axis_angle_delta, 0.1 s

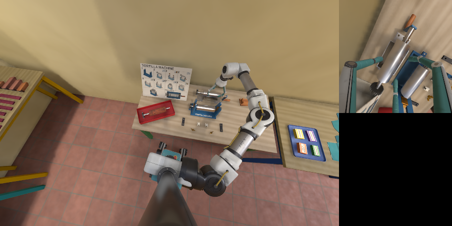R 700 -215 143, 0 0 -100, -99 -11 0, 86, tips 0 -49 200, 43 24 200, -43 25 200. Base. Camera 85 8 1017, 34 11 -93, 28 -96 -1

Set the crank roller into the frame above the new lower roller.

position: 0.0 0.0 -1.9; rotation: -0.76 -0.03 -0.65 0.3; gripper: 8.6; thumb: 0.0 0.1 0.0; index: 0.0 0.0 0.0; middle: 0.0 0.0 0.0
base: 0.0 0.0 0.0
